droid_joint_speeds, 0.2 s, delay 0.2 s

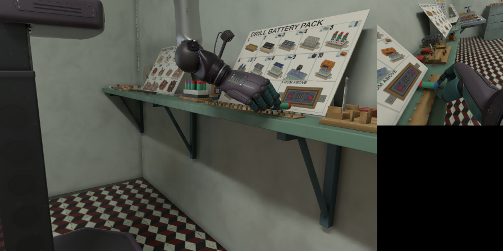R joints 16 90 -41 98 1 -56 111, 454 -424 829, 76 -4 -64, -3 -100 3, 5, tips 15 33 124, 16 60 125, 7 45 63, -10 43 56, -22 41 51. Torso joints 797. Base. Camera -65 -871 907, 52 83 -19, 85 -53 0

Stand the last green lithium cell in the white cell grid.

[-0.77, -0.13, -0.29, 0.55, 0.03, 0.04, -0.47, 1.00, 0.000, 0.000, 0.000, 0.000, 0.000, 0.000, 0.000, 0.000, 0.000, 0.000, 0.000, 0.000, 0.000, 0.000, 0.000, 0.006, 0.000, 0.000, 0.00]
